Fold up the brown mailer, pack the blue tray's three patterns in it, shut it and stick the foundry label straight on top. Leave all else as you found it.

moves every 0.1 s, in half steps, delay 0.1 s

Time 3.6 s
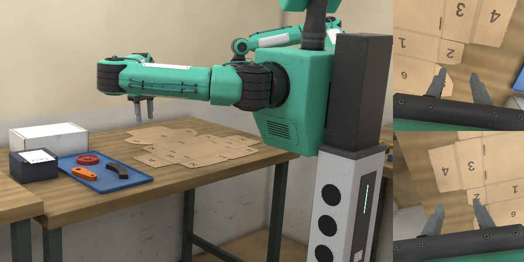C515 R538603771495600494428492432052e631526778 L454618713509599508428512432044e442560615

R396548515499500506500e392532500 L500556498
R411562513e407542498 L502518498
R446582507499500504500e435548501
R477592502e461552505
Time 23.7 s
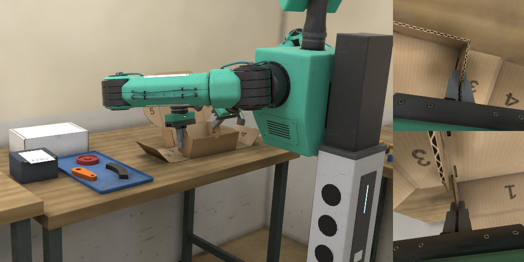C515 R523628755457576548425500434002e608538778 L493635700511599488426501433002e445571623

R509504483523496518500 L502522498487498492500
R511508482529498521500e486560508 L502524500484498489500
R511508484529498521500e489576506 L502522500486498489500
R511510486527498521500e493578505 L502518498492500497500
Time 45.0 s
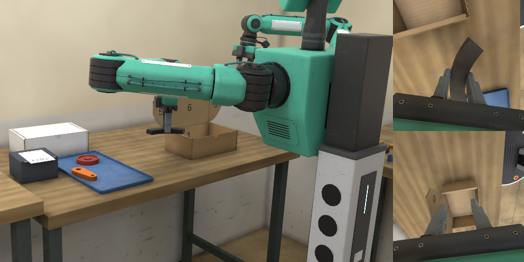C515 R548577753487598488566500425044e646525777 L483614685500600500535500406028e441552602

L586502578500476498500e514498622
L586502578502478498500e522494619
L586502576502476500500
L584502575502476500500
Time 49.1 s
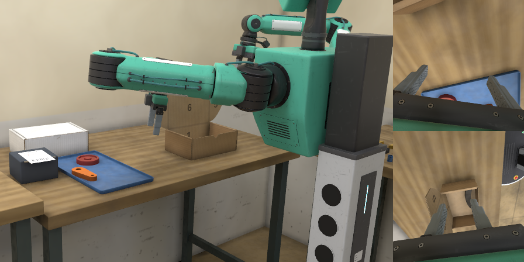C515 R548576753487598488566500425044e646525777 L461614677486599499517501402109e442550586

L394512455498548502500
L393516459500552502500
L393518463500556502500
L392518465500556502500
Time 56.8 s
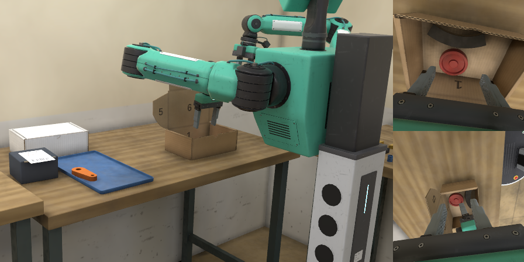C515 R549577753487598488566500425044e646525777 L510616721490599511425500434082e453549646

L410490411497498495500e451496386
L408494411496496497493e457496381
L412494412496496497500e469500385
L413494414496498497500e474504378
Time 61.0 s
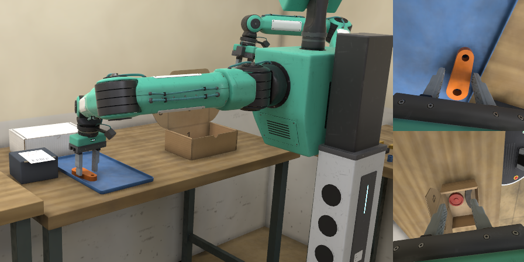C515 R548577753487598488566500425044e646525777 L418639633495600505434500425050e455559547

L502504500
L502502498500500500460
L502498500500500500460
L502496500500500500460
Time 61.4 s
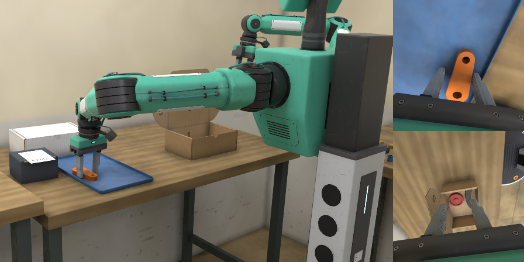C515 R548577753487598488566500425044e646525777 L418641633495600505434500425037e455559547

L502496500500500500490
L502488498500500500490
L502446500500500500490
L504400503
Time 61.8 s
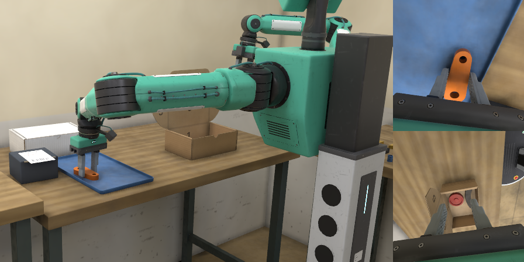C515 R548577753487598488566500425044e646525777 L418639633496600504434500425036e455559547

L516382511500502500500
L530394523
L557432548500502500500
L579468570500504500500
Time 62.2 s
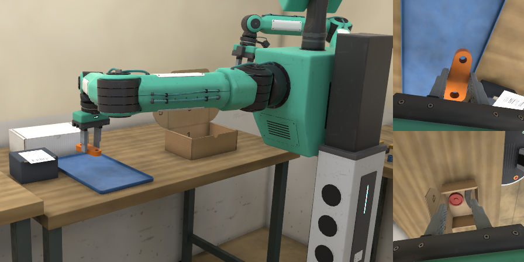C515 R548576752487598488566500425044e646525777 L422616637495600505433500426036e455556547

L592488581500506500500e470482558
L596494581500506500500
L596496581500504500500
L594496581500504500500
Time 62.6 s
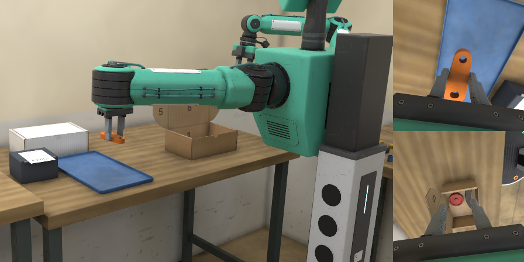C515 R548577753487598488566500425044e646525777 L442614654495600504430500428036e449553560

L592496581502506498500
L591498583502506498500e473482601
L591500585
L591498585500504500500
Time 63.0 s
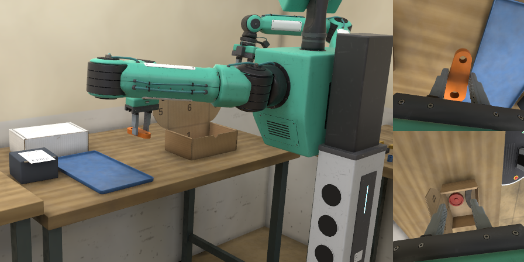C515 R548577753487598488566500425044e646525777 L461614671495600505428500431036e443550581

L589500586
L587502586502504500500
L587504586e505496627
L586504588e514494630
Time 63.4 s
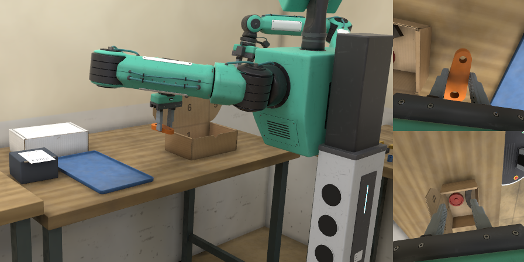C515 R548577753487598488566500425044e646525777 L481615690495600505426500433036e442549608

L584504588500502500500e521496625
L580504581500504500500e527498614
L550502549
L518498515
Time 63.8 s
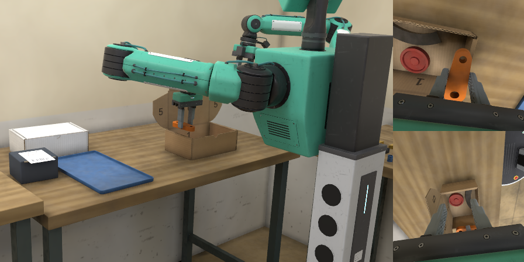C515 R548577753487598488566500425044e646525777 L498616708495600504425499434036e447548631

L500498498502500498500
hold
L498506498
L495538503
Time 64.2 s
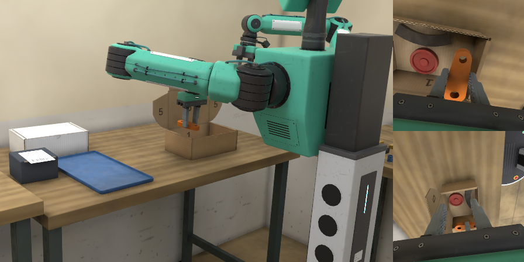C515 R548576753487598488566500425044e646525777 L499616709496600505425500434036e447548631

L493576507500498500500
L490594509
L490592509
L493570505
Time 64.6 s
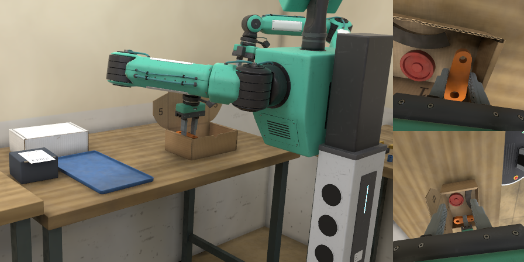C515 R548577753487598488566500425044e646525777 L497632711496600505425500433036e447559634

L498544502
L500520498
L500506498500498500512
L500498498
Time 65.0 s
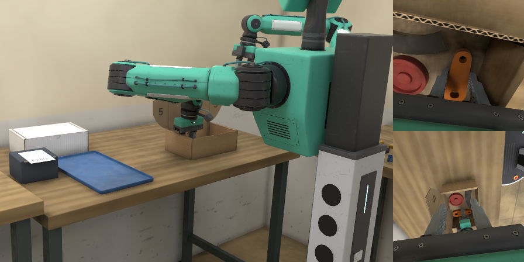C515 R548577753487598488566500425044e646525777 L496641711496600505426500433036e447562634

hold
hold
R497496495 L500490498
R476480488502500498500 L500446498
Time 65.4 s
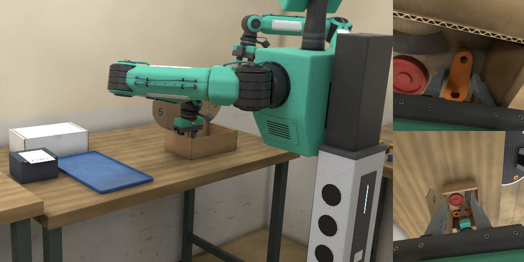C515 R548577753487598488566500425044e646525777 L496641711496600505426500433048e447562634

R453462480505500495500 L499398496502500500494
R442452474507498493500 L490376490505500495500e490436466
R438452473508498491500 L479384478508502487482e485448443
R437456477507500493500 L462410461515502474500
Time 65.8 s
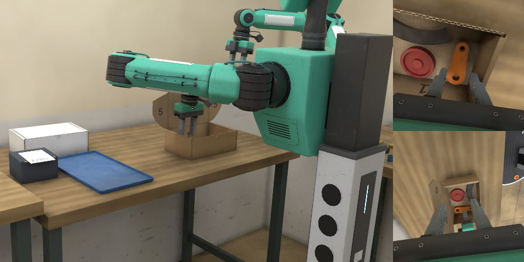C515 R538569749491599492567500425044e631517774 L495620710498600507426504433033e445550626

R434462481507500495500 L444438446523502463486
R429472486507500495500 L433452444526500458500
R424480493509500495500e415478473 L430454449524500455500
R425490501509500497500e418484472 L427456463518498452500
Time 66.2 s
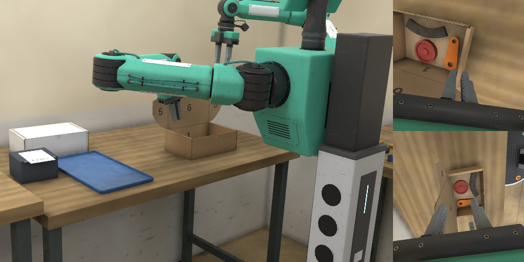C515 R523562746496600497567500425044e613511769 L482607700525594523430534437010e441555595

R432496505507500497496e425494473 L423456477514498452491
R450516506504500499500e442506484 L417458498512496453500
R469532505 L416464518509496457500
R487544504502500500500 L424478552500496464500
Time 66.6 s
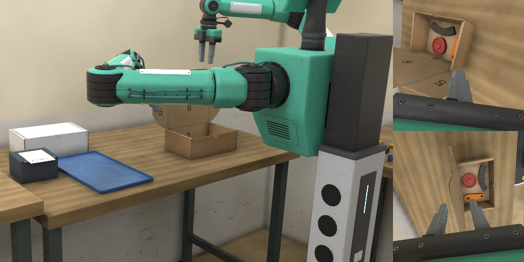C515 R510563747498600501567502426040e601511766 L464598697555577533449562440000e442561586

R500548502 L443496584492498474500
R504548503 L496510595493498485500e499510611
R504544501 L546518585493498493500e503504588
R505524497 L548512549
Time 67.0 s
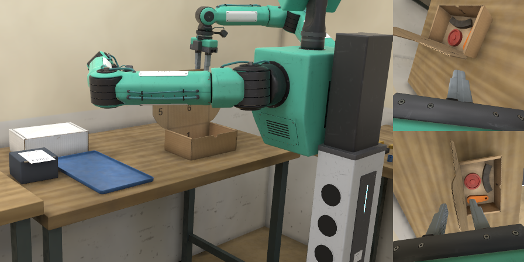C515 R508574748499600502567502426040e600515768 L457597714568566532462568437000e441563606

L524502516
hold
hold
hold
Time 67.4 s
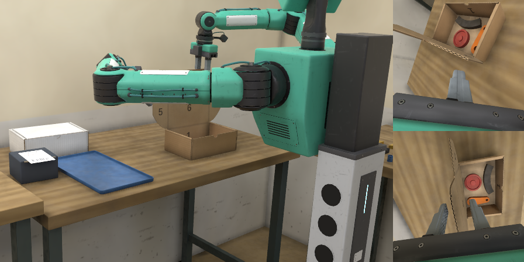C515 R508576747498600502567503426040e600516768 L461598718567567531462567437000e441563608

hold
R504498503
R506498503 L502500500
hold
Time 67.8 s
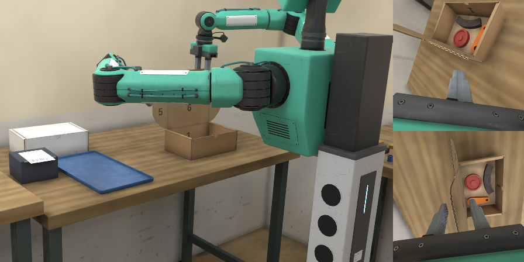C515 R509576748498600502567503426040e600516768 L461599718567567531462567436000e441563608

R504500501
hold
hold
R502498500500500500460
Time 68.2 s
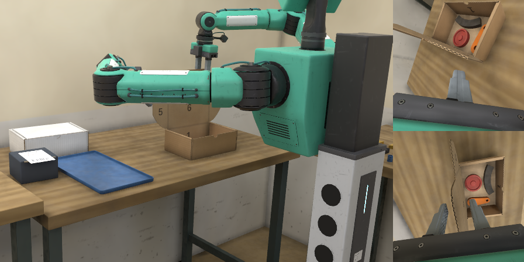C515 R509576748498600502567503426040e600516768 L461599718567567531462567436000e441563609

hold
hold
R504498499
L507498493
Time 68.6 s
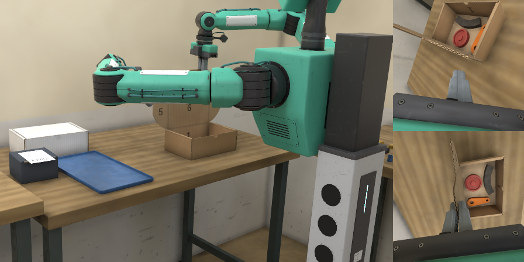C515 R509576748498600502567502426003e600516768 L461599718567567531462567436000e441563609

R505498495496500497500 L524498466505502505500
R508498491493500495500 L543498438510502510500
R506498491495500495500 L560496435518500515500
L571496451525500522500
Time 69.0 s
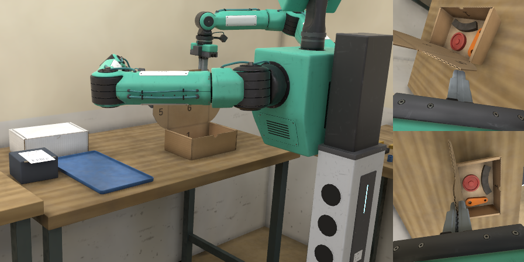C515 R509576747501600499567498426002e599517768 L467599709564569534458569440000e441564595

L581498479530500527500
L584500506533502530500e502494474
L578500532533502530500e499488506
R502498502500504502500 L565498550533500530500e497496528
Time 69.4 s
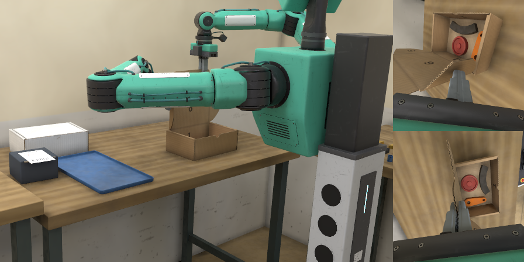C515 R509576747502600498568497427003e599517768 L483599707549571551444570457000e442562587

L544498562533500530500e497500544
L527498570532502528500
L507498566527502523500
L492498556521500518500
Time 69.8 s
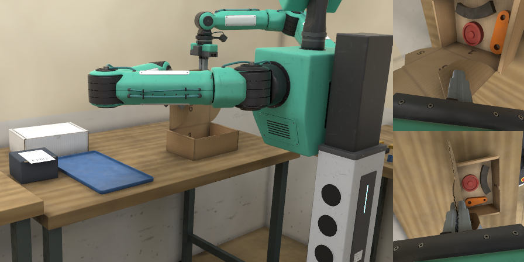C515 R509576747502600498567498426002e599517768 L491599720535565567429566473000e441562596

L490498535512500510500
L496498513
L504498489494498497500
L512498464488498490500
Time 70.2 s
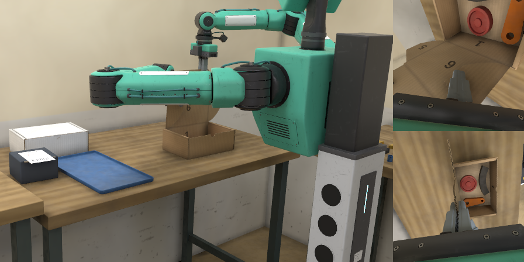C515 R509576747501600499566499425003e599517768 L490599725532563571426563478000e441563598

L508498442479500482500
L497498433474500475500
L481498434470500473500
R502498498498500500536 L467500442470500475500
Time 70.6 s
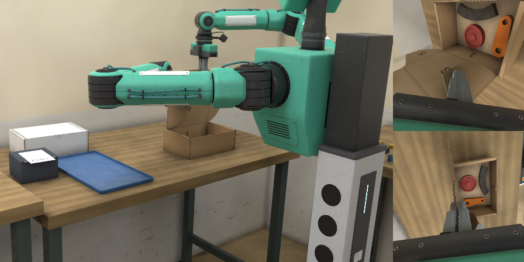C515 R509576747501600498567498425002e599517768 L490599713541568561435569467000e441562589

L478498464481500482500e501494480
R502498500500500500500 L494498487e501498496
R504498501 Le499500504
R508492501e499494496 L505494495498500502510
